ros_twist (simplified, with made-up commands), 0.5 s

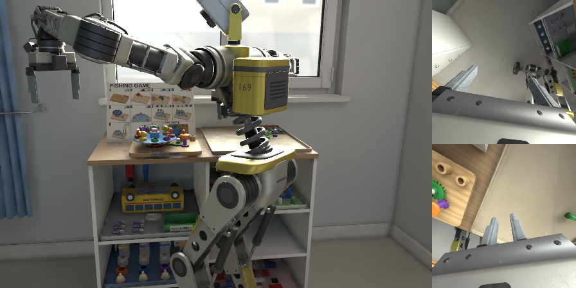R 348 -341 894, 0 0 -100, -2 -100 0, 27. L 309 465 1060, 0 0 -100, 0 -100 0, 110. Base. Camera -706 1015 1197, 61 -76 -24, -78 -63 1

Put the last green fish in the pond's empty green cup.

right_twist: {linear: {x: -0.089, y: -0.191, z: -0.025}, angular: {x: 0.01, y: 0.01, z: -1.83}}
right_gripper: {position: 0.027}
left_twist: {linear: {x: 0.000, y: 0.000, z: 0.000}, angular: {x: 0.00, y: 0.00, z: 0.00}}
left_gripper: {position: 0.110}
cmd_vel: {linear: {x: 0.000, y: 0.000}, angular: {z: 0.000}}
